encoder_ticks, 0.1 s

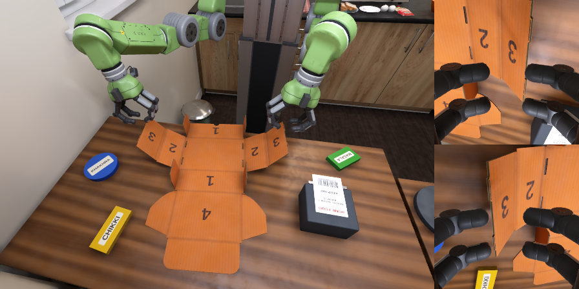R joints 13 14 77 21 130 151 3, 578 -262 153, 2 20 -98, -28 94 19, 29, tips 18 -23 130, 18 22 130, -18 23 130, -18 -23 130. L joints 1 -28 93 61 116 165 35, 469 161 153, 12 -17 -98, -25 95 -20, 30, tips 19 23 131, 18 -23 130, -18 -23 131, -18 24 130. Torso joints 692. Base. Camera 945 148 597, -59 -26 -76, -35 93 -4
2198,2212,2925,2290,3528,3766,2082,29,18,-23,130,18,22,130,-18,23,130,-18,-23,130,2059,1725,3108,2743,3369,3923,2451,30,19,23,131,18,-23,130,-18,-23,131,-18,24,130,692,0,0,2048

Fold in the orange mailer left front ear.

2172,2198,2939,2297,3511,3771,2099,36,18,-28,130,18,27,130,-18,28,130,-18,-27,130,2034,1707,3054,2849,3369,3894,2492,23,19,18,131,18,-18,130,-18,-18,131,-18,20,131,691,0,0,2048
